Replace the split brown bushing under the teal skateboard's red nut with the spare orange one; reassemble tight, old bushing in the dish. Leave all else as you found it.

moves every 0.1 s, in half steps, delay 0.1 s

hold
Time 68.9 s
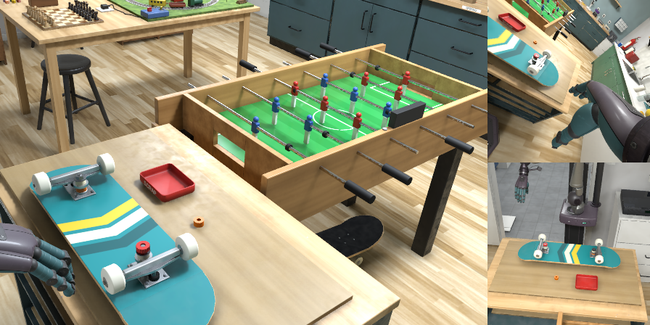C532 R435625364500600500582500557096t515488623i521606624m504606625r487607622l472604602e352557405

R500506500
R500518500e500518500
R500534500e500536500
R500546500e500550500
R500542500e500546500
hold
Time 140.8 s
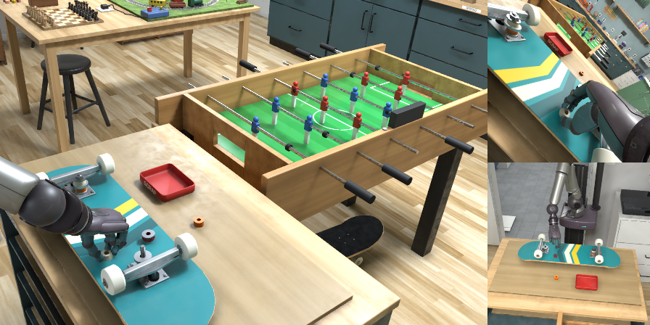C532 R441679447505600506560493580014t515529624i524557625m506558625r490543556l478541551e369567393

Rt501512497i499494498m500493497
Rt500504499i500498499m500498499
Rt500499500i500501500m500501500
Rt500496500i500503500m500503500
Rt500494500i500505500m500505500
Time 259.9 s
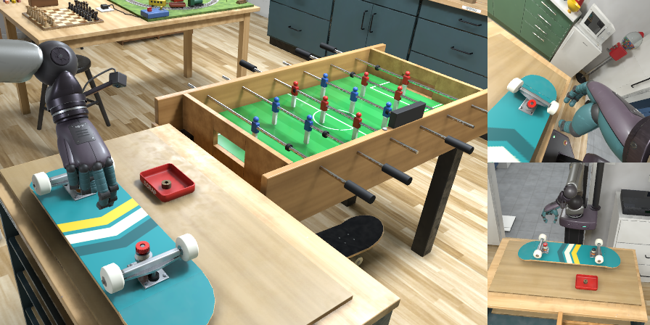C532 R444635434500600500558500418037t515521625i524572625m507572625r490540566l479539559e353565408

done
